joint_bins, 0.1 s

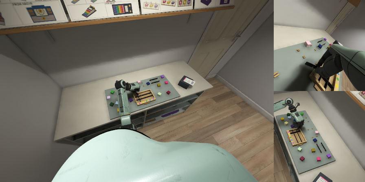R joints 16 20 92 -38 -90 56, 613 -279 81, 2 -11 -99, 18 -98 11, 0, tips 19 46 149, 22 62 150, 8 54 76, -14 52 67. Torso joints 654. Base. Camera 96 -34 826, 54 -28 -79, -46 -89 0

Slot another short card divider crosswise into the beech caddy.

130 129 126 123 120 137 0 128 128 128 128 128 128 128 128 128 128 128 128 128 128 128 128
